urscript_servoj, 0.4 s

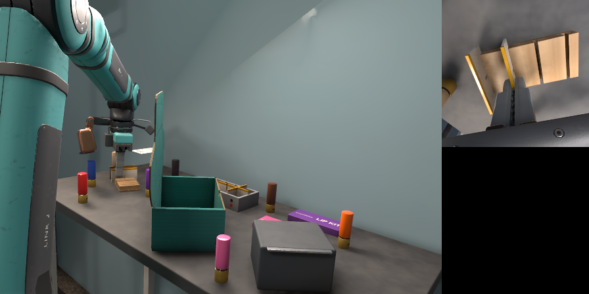R joints -44 12 99 3 71 -114, 556 485 37, -5 2 -100, -40 -92 1, 2. Base. Camera -28 -395 329, 75 63 -19, 65 -76 6
servoj([-0.7598, 0.2068, 1.7199, 0.0499, 1.2382, -1.9836])
rq_move(251)
set_base([0.000, 0.000, 0.0000])

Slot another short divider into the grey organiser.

servoj([-0.7414, 0.1837, 1.6681, 0.0562, 1.3114, -2.0089])
rq_move(255)
